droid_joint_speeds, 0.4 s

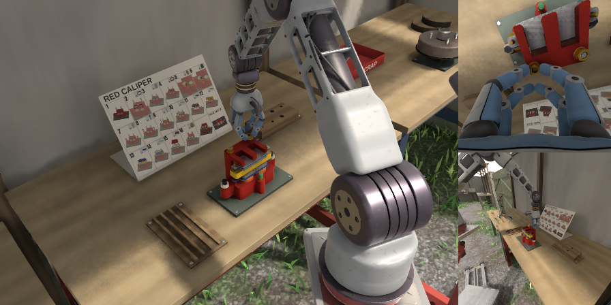R joints 69 46 93 0 41 -96, 411 -572 986, 0 0 -100, 89 45 0, 13, tips 18 -14 147, 18 15 147, -18 7 145, -18 -8 145. Torso joints 548. Base. Camera 420 529 1752, 4 -79 -61, -100 -1 -5

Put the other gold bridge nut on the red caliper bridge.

[0.00, 0.01, 0.00, 0.00, 0.00, 0.00, 0.86, 0.000, -0.022, 0.005, 0.000, 0.030, 0.008, 0.000, 0.011, 0.001, 0.000, -0.011, 0.001, 0.000, 0.000, 0.000, 0.000]
